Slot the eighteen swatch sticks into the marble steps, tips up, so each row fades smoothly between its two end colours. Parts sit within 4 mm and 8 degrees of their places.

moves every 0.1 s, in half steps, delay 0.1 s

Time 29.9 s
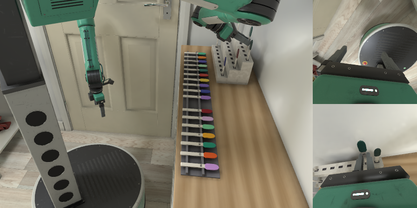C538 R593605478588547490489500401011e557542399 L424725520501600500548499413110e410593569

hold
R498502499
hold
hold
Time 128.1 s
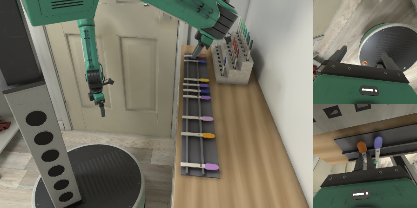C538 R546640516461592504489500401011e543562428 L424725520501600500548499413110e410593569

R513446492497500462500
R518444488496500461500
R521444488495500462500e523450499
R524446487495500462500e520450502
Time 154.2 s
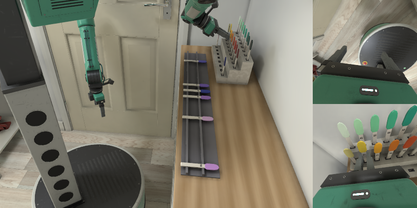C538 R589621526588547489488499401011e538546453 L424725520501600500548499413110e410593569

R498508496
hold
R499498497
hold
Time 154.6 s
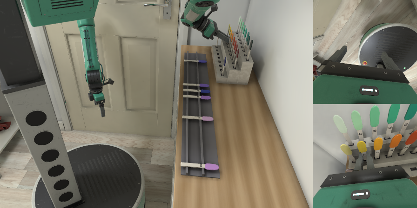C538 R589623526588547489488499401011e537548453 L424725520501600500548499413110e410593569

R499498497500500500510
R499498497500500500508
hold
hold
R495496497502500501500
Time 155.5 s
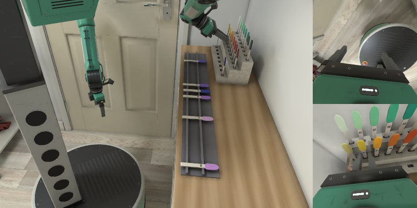C538 R586622527585552490489499401019e539544452 L424725520501600500548499413110e410593569

R404480492504500539500e524482473
R403490472504500539500e527490461
R419500441504500539500
R437508415504500539500
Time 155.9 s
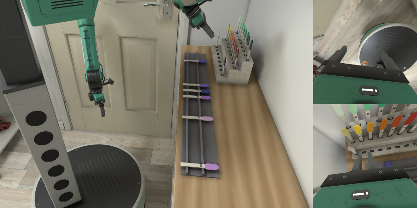C538 R566618526565575492489500401019e544540445 L424725520501600500548499413110e410593569

R451514398503500541500
R458516393503500541500e537508387
R463516392504500539500e531504385
R468516392504502539500e523506379
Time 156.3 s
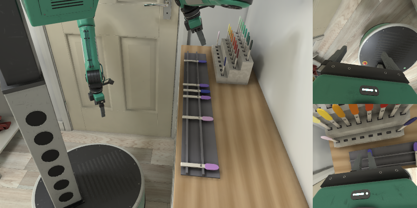C538 R554621507541591495490500401019e553541424 L424725520501600500548499413110e410593569

R469518391503502541500e515508377
R472518390503500541508
R472518390504500539500
R473520391504500539500
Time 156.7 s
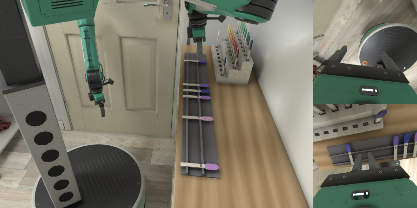C538 R547624485514599498489500401023e557542399 L424725520501600500548499413110e410593569

R472522393504500539500
R474522394503500541500
R474522404504500539500e478500409
R478524416504502539500
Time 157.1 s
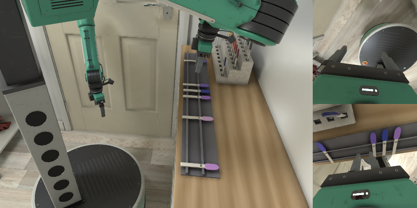C538 R542629462485599502489500401027e553544374 L424725520501600500548500413110e410593569

R484524435504500537500
R487522452503500531500
R491518472502500521500
R495514487503500514500
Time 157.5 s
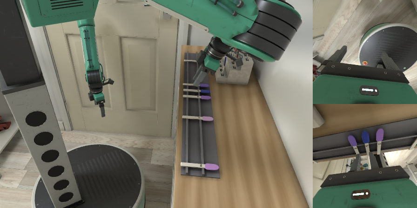C538 R538634448460591505489500401027e549545362 L424725520500600500548500413110e410593569

R495506497500500507500
hold
hold
hold
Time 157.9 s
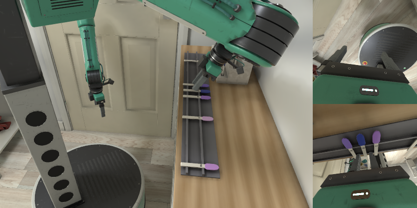C538 R537636446453588506489500401027e548547361 L424725520501600500548500413110e410593569

hold
hold
hold
R499500502
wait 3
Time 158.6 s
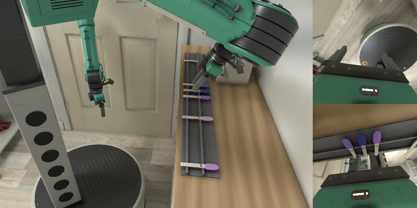C538 R537636447454588505489500401027e548547361 L424725520501600500548500413110e410593569

R497510501
R497522501500498500500
R498526499
R498522499
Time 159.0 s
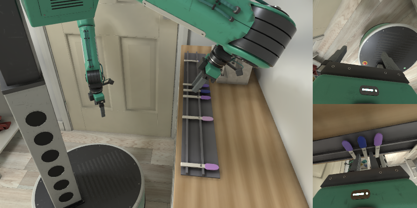C538 R537639447453588505490500401027e548548362 L424725520501600500548500413110e410593569

R498514499
R498506499
hold
R497500501
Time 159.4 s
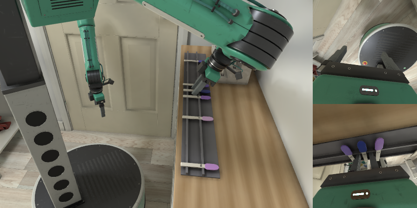C538 R537642447453588505490500401027e548550363 L424725520501600500548500413110e410593569

R499500502500500500481
hold
hold
hold
R497492501500500493500
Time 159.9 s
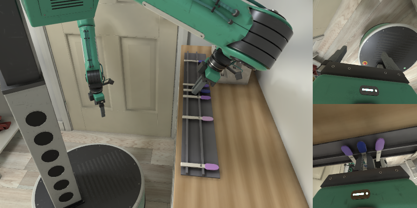C538 R538642447453588505489500401011e548550363 L424725520501600500548500413110e410593569

R499480502498500482496
R503468509496500471500
R509460518496500463500
R514460529496500461500e517472521
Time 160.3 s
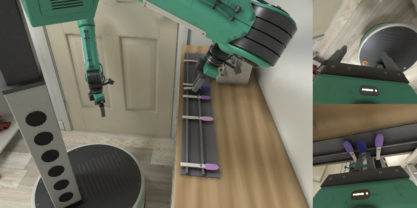C538 R538639448464593504490500401011e548547362 L424725520501600500548500413110e410593569

R517462539496500461500e520478538
R519466547496500461500e520486548
R522472549496500461500e519494557
R523474550496500461500e517498563
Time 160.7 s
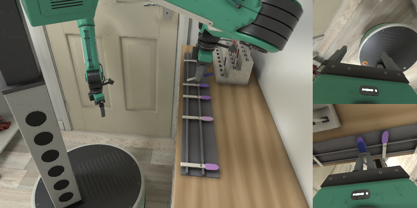C538 R542631455492600501490500401011e552543369 L424725520501600500548500413110e410593569

R522478552496500461500e515502566
R524480553496500461500e513502572
R525480552496500461500e511500576
R527482548496500461500e508500573
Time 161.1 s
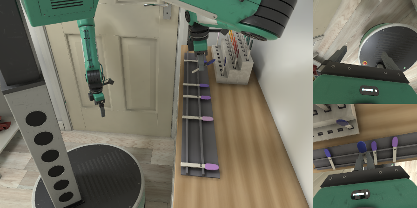C538 R547627466521598497490500401011e555543382 L424725520501600500548500413110e410593569

R530482548496500461500e505500574
R534482546496500461500
R539482542496500461500
R546486529496500461500
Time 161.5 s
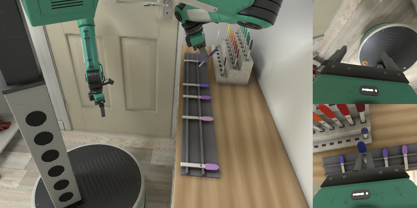C538 R554623477547588494489499401011e556543398 L424725520501600500548499413110e410593569

R553490515496500461500
R555496504497500459500e497500537
R551504497497500459500
R541510494496500463500
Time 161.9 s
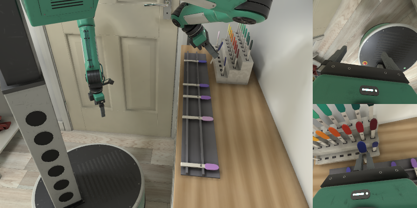C538 R565621481571570492489499401011e556543407 L424725520501600500548499413110e410593569

R528514495497500469500
R518512495498500474500
R509510497499500480500
R504506498499500487500
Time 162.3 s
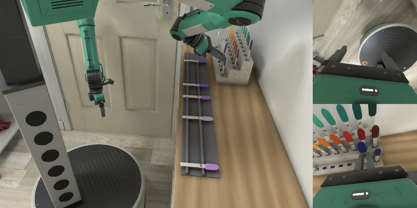C538 R572624481585552490489499401011e554547412 L424725520501600500548499413110e410593569

R499506497
hold
hold
hold
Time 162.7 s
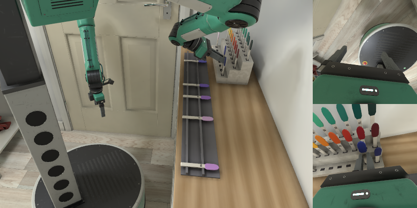C538 R573625481588547490489499401011e553549414 L424725520501600500548499413110e410593569

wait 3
R499504497
R501508496e498502506
R501510496e498502506
R501512498e497504508
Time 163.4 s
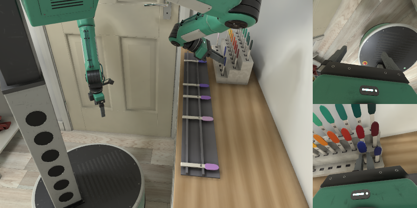C538 R573626480588547490489499401011e553549414 L424725520501600500548499413110e410593569

R498520499
R498524499
R499522497
R499516497
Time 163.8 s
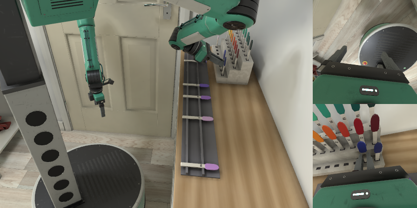C538 R573630480588547490489499401011e552551415 L424725520501600500548499413110e410593569

hold
hold
hold
R498500499500500500516
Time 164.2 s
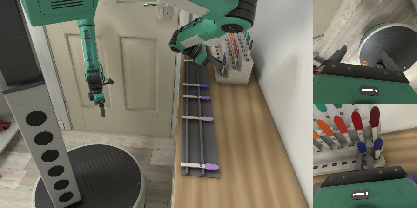C538 R573633480588547490489499401011e551553415 L424725520501600500548499413110e410593569

hold
hold
hold
R494496498500500507500
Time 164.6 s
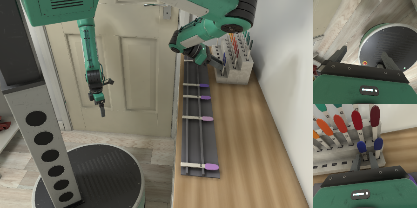C538 R573633480588547490489499401027e551553415 L424725520501600500548499413110e410593569

R488492499502500518500
R480486501504500529500
R468484500505500535500e514474473
R462482503505500538500
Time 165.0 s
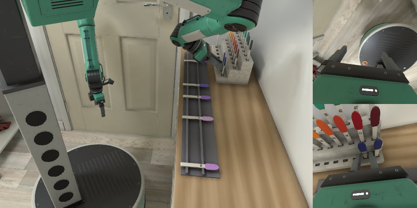C538 R570631481580560491489499401027e553551412 L424725520501600500548499413110e410593569

R458482505504500539500
R456484504504500539500
R455486505504500539500
R457490509504500539500e505490482
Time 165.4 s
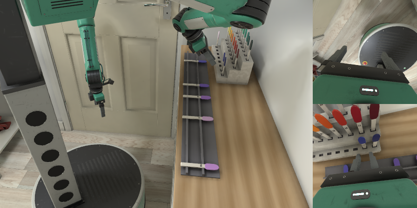C538 R561628482560580493489500401027e555546406 L424725520501600500548499413110e410593569

R459494520504500539500e504492491
R465498529504500539500e502496501
R470500533504500539500
R475502536504500539500
